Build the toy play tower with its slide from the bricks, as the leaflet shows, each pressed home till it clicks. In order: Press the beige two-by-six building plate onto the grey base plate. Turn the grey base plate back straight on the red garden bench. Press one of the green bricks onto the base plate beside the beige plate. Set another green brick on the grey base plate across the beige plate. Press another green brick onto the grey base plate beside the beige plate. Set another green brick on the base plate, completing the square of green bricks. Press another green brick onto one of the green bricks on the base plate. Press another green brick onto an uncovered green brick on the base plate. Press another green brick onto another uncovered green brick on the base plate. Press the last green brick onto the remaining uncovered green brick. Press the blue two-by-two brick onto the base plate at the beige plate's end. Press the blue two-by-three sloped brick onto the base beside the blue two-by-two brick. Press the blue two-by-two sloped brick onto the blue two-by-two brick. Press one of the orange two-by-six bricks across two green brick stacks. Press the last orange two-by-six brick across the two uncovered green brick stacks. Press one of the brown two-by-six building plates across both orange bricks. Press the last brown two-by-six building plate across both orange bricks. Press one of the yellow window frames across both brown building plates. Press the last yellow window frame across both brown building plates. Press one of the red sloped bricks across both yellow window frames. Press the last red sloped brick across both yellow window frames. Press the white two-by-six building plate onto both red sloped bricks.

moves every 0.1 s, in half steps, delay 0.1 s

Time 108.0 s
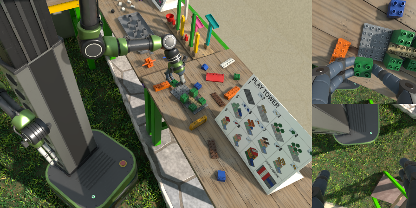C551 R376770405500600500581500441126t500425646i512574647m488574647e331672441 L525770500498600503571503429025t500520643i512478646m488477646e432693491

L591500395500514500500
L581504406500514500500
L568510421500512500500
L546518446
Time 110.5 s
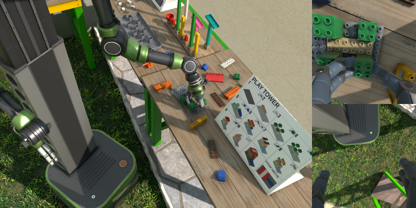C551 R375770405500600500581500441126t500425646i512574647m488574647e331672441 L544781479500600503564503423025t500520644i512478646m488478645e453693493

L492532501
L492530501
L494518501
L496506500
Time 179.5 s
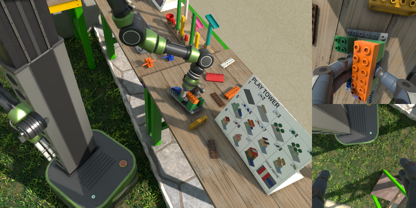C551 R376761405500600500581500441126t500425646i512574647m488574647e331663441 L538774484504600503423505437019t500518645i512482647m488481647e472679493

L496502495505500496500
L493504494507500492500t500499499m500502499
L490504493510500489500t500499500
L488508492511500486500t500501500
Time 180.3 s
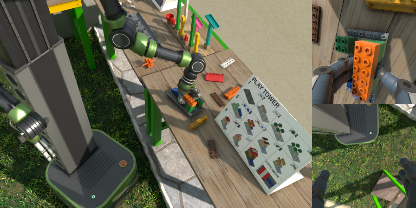C551 R376761405500600500581500441126t500425646i512574647m488574647e331663441 L536777482518597515425523438020t500519645i512482646m488482647e461682492

L490510492514500483500i500500501
L490510493512500483500i500499500
L490508493509500485500
L494506496508500488500
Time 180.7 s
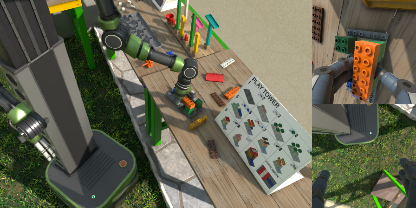C551 R376761405500600500581500441126t500425646i512574647m488574647e331663441 L534779481527594522428535441020t500519645i512482647m488482647e455683491

L494504496
L497502499503500497500
L497502499
hold
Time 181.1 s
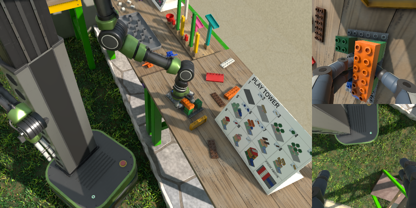C551 R376761405500600500581500441126t500425646i512574647m488574647e331663441 L534780481531592524429539441020t500519645i512482646m488482647e453683491

hold
Lt500499500
Lt500501500i500498500m500499499
Lt500511500i500490500m500489499
Lt500522500i500482500m500478499
Lt500523500i500478500m500475500
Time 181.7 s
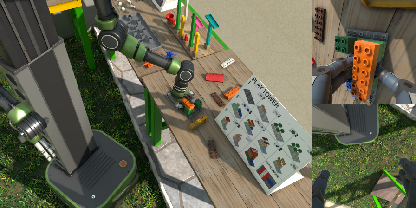C551 R376761405500600500581500441126t500425646i512574647m488574647e331663441 L534780481530592524429539441039t500529646i512473647m488473646e453683491

Lm500483501
Lm500492501
Lm500498500
hold
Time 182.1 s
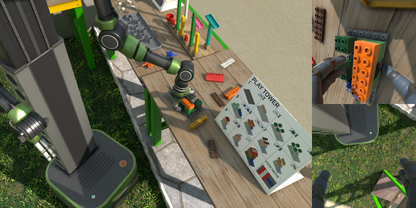C551 R376761405500600500581500441126t500425646i512574647m488574647e331663441 L534780481530592524429539441070t500544645i512457646m488457646e453683491

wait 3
L497494499
L497490497
L490474493
L484458490
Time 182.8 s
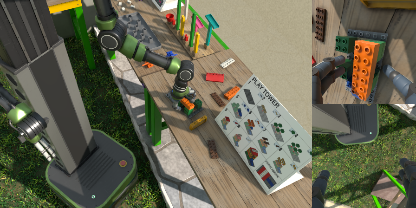C551 R376761405500600500581500441126t500425646i512574647m488574647e331663441 L533778480530592524429539441070t500544645i512457646m488457646e452684492

L481446487
L483446486
L497458497496500506500
L517476512488500517500
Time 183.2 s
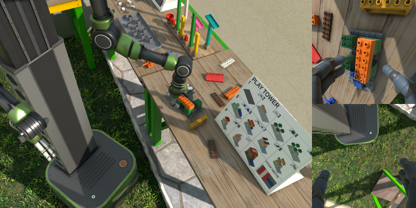C551 R376761405500600500581500441126t500425646i512574647m488574647e331663441 L530769478530592524429538441070t500544645i512457646m488457646e446684492

L535486528480500524500
L544492535476500529500
L545492537476500530500
L543492533477500528500
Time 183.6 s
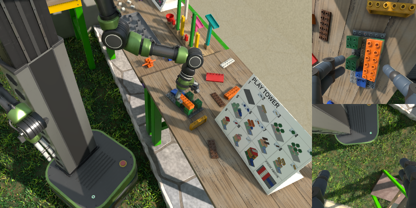C551 R376761405500600500581500441126t500425646i512574647m488574647e331663441 L537767483514598511424518438070t500544645i512457646m488457646e461682492

L534492526480500524500
L525492522484500518500
L515494513491500513500
hold
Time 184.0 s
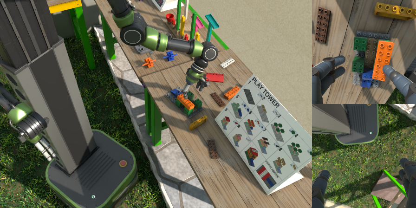C551 R376761405500600500581500441126t500425646i512574647m488574647e331663441 L542766487501600500423501437070t500544645i512457646m488457646e475678495

hold
hold
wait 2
L498508501
L498516501
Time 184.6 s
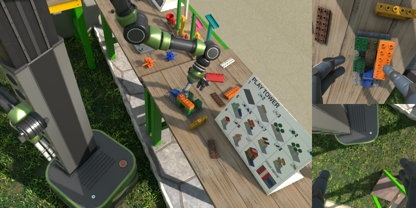C551 R376761405500600500581500441126t500425646i512574647m488574647e331663441 L542766487500600500423500437070t500544645i512457646m488457646e476678495

L498522501
L500522500499500498500
L498526501
L496530500
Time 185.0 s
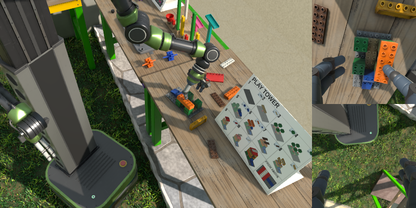C551 R376761405500600500581500441126t500425646i512574647m488574647e331663441 L543770487500600500423500437070t500544645i512457646m488457646e479677495

L493528499
L490530498
L488534497
L486538498
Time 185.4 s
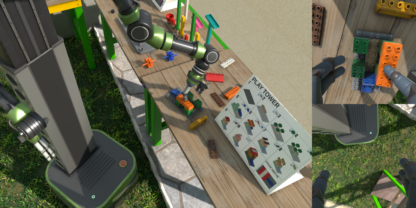C551 R375761405500600500581500441126t500425646i512574647m488574647e331663441 L542773487499600498423498437073t500547644i512457646m488457646e482676495

L486542498t500496502
L483546497
L483548497t500497503
L483546497t500498504
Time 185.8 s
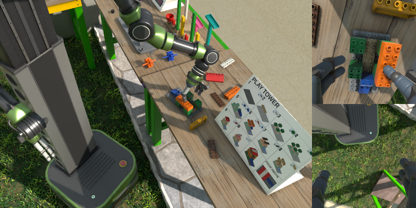C551 R375761405500600500581500441126t500425646i512574647m488574647e331663441 L541773486497600496423495437069t500543643i512457646m488457646e483675495

hold
L487544499t500501504
L494532501t500503504
L498516501
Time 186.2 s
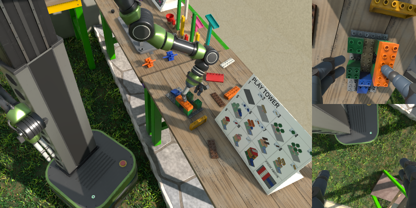C551 R375761405500600500581500441126t500425646i512574647m488574647e331663441 L540773486496600495423494437067t500541644i512457646m488457646e483675495

L498506501t500504503
L497494499t500504502
L495474498t500504502
L495456498t500503501
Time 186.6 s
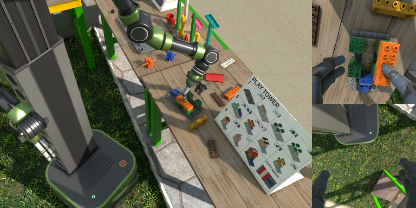C551 R376761405500600500581500441126t500425646i512574647m488574647e331663441 L541772486498600498423497437070t500544647i512457646m488457646e477678495

L496460500t500502500
Lt500499498
hold
L500498500t500498498
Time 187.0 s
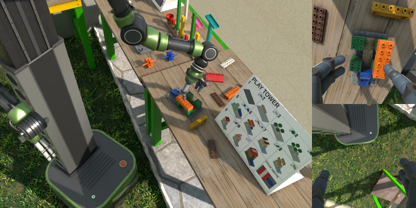C551 R376761405500600500581500441126t500425646i512574647m488574647e331663441 L540766486500600500423500437071t500545647i512457646m488457646e473679494

hold
L502496499500498500500t500505499i500494500m500495500
L513482505500488500500t500508499i500492500m500492500
L531464510500474500500t500507500
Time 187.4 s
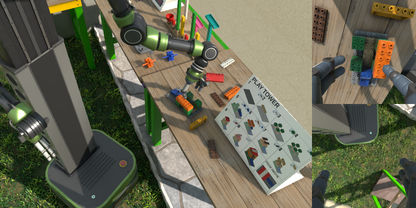C551 R376761405500600500581500441126t500425646i512574647m488574647e331663441 L541766486500600500423500436075t500546646i512455647m488455647e474679494

L552442518500456500500t500504500i500496500
L571426525500444500500
L586410529500432500500
L594400532500424500500
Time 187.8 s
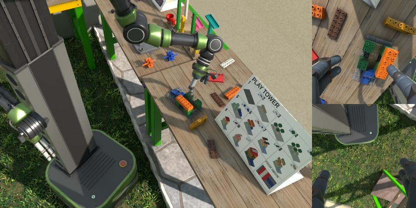C551 R376761405500600500581500441126t500425646i512574647m488574647e331663441 L551755489500600500444500417085t500552645i512450647m488449646e478677497

L598394532500420500500
L599392534500420500500
L599392534499420498500
L597392535499420498500
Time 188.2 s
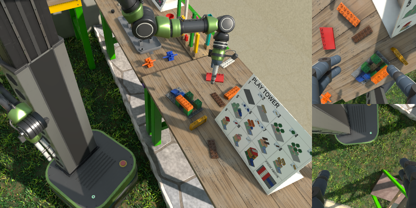C551 R376761405500600500581500441126t500425646i512574647m488574647e331663441 L569736495500600500490500400085t500552645i512449647m488449646e487673500

L598392532499420498500
L595394531500420500500
L585406527500428500500
L571420525500440500500
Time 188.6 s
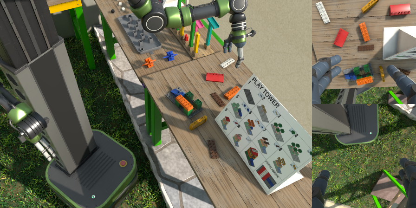C551 R376761405500600500581500441126t500425646i512574647m488574647e331663441 L588717501500600500540500408085t500552645i512449647m488449646e497666503

L552440518499456498500
L536456512499468498500
L519474507501482497500
L505488502502492499500
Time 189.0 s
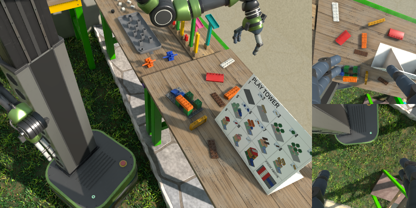C551 R376761405500600500581500441126t500425646i512574647m488574647e331663441 L597707504500600499563500422085t500552645i512449647m488449646e502662504

hold
L497498499
hold
hold
R497504499 L497502499
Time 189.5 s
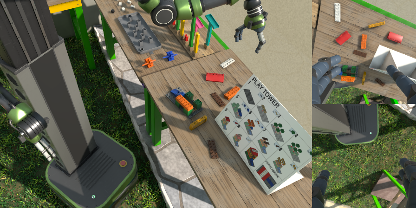C551 R376761405500600500581500441126t500425646i512574647m488574647e331663441 L598706505500600500564500424085t500552645i512449647m488449646e502662503

R497512499e500512500 L497510499e500514500
R497524499e500524500 L496520500e500526500
R497534499e498536501 L496532500e500538500
R497542499e500544500 L497540499e500544500
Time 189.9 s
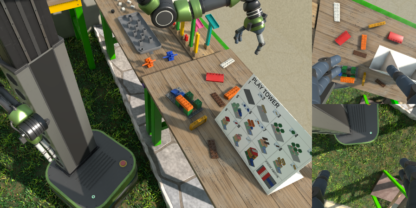C551 R376765405500600500581500441126t500425646i512574647m488574647e331667441 L598710505500600500564500423085t500552645i512449647m488449646e502666503

R497552499e501550497 L497550499e500550500
R497562499e503554497 L497558499e498552501
R498560501e503554497 L497558499e498552501
R497558499e502552499 L497554499e498552501
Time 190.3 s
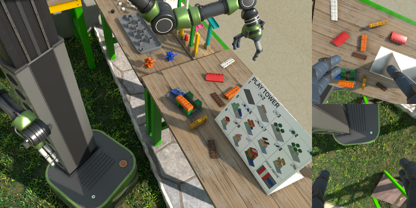C551 R376775405500600500581500441126t500425646i512574647m488574647e331676440 L598720505500600500564500423085t500552645i512449647m488449646e502675503

R497552499e500550500 L496550500e500552500
R497550499e500550500 L496548500e500550500
R497548499e500548500 L496544500e500550500
R497548499e500548500 L497546499e500548500
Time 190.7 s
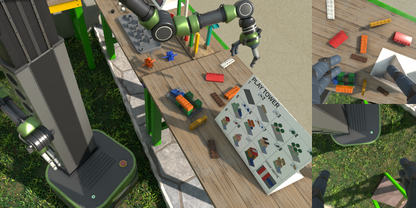C551 R376784405500600500581500441126t500425646i512574647m488574647e331685440 L598730505500600500564500423085t500552645i512449647m488449646e502684503

R497548499e500548500 L497544499e500548500
R498546501e500548500 L497544499e500548500
R498548501e499550498 L497546499e500548500
R497548499e500550500 L497546499e500550500
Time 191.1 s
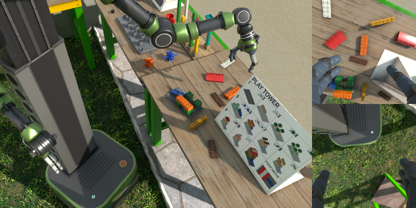C551 R376793405500600500581500441126t500425646i512574647m488574647e331694440 L598738505500600500564500423085t500552645i512449647m488449646e502693503

R497552499e500550500 L497548499e500550500
R499548498e500550500 L497546499e500550500
R497550499e500550500 L497546499e500550500
R497550499e500550500 L497548499e500550500
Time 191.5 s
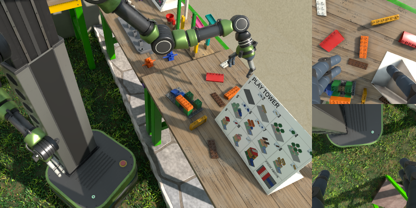C551 R376802405500600500581500441126t500425646i512574647m488574647e331703440 L598748505500600500564500423085t500552645i512449647m488449646e502702503

R497552499e500550500 L497548499e500550500
R498550501e499550498 L497548499e500550500
R500548500e500550500 L497546499e500550500
R497548499e500550500 L497546499e500550500
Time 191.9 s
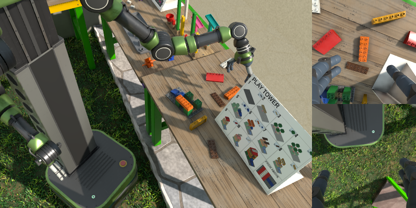C551 R376811405500600500581500441126t500425646i512574647m488574647e331712440 L598757504500600500564500423085t500552645i512449647m488449646e502711503

R497550499e500550500 L497546499e500550500
R497550499e500550500 L497546499e500550500
R498550501e500550500 L497546499e500550500
R498548501e500550500 L497546499e500550500
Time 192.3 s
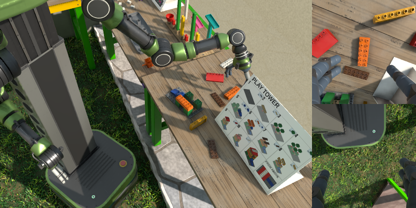C551 R376820405500600500581500441126t500425646i512574647m488574647e331721440 L598766504500600500564500423085t500552645i512449647m488449646e502720503

R497544499e498548501 L497542499e500550500
R497536499e497546503 L497534499e501548502
R497526499e496534502 L498522501e501536502
R498516501 L498512501
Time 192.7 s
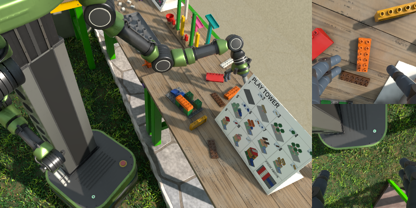C551 R376827405500600500581500441126t500425646i512574647m488574647e331730441 L598773504500600500564500423085t500552645i512449647m488449646e502729503

hold
hold
hold
L496504500t500499500i500501500m500501500
L496528500t500491500i500509500m500510500
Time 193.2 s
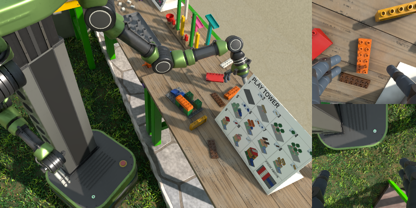C551 R376828405500600500581500441126t500425646i512574647m488574647e330730440 L598773504500600500564500423085t500552645i512449647m488449646e502729503

L494554501t500488500i500512500m500512500
L496566500t500488500i500512500m500512500
L497558499t500488500i500512500m500512500
L497540499t500488500i500512500m500512500
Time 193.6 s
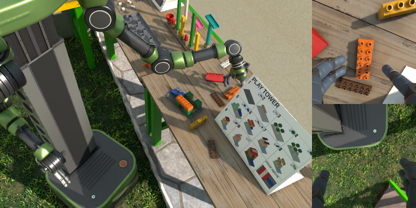C551 R376828405500600500581500441126t500425646i512574647m488574647e330730440 L598783505500600500564500423062t500540646i512461647m488461647e501730503

L497522499t500488500i500512500m500512500
Lt500488500i500512500m500512500
Lt500489500i500512500m500512500
Lt500492498i500506499m500506499
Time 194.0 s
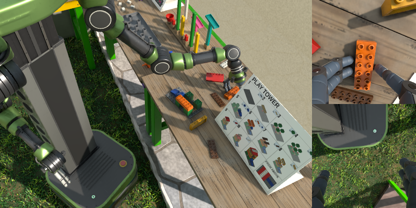C551 R376828405500600500581500441126t500425646i512574647m488574647e330730440 L598787505500600500564500423033t500525646i512475647m488475647e501730503

Lt500498500i500501500m500501500
Lt500487495i500510497m500510497
Lt500477490i500519493m500519493
Lt500470485i500525490m500525490
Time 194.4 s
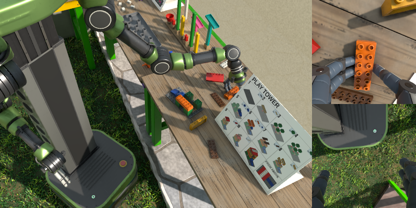C551 R376828405500600500581500441126t500425646i512574647m488574647e330730440 L598787505500600500564500423027t500522645i512478647m488478647e501730503

Lt500472486m500524490
Lm500525490
Li500525490
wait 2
L496496500
hold
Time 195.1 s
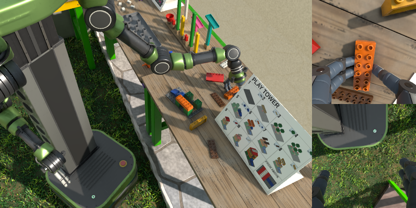C551 R376828405500600500581500441126t500425646i512574647m488574647e330730440 L597787505500600500564500423025t500520644i512478646m488478646e501730503

hold
hold
L498492501
L498486501
L497476499
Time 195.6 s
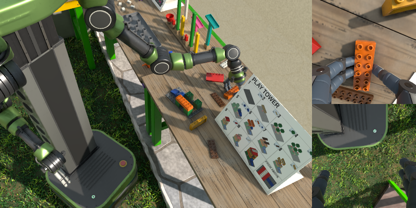C551 R376828405500600500581500441126t500425646i512574647m488574647e330730440 L597786505500600500564500423025t500520644i512478646m488478646e501731503

L497470499501502497500
L497470499504514494500
L496472502510528489500
L497472503518544485500
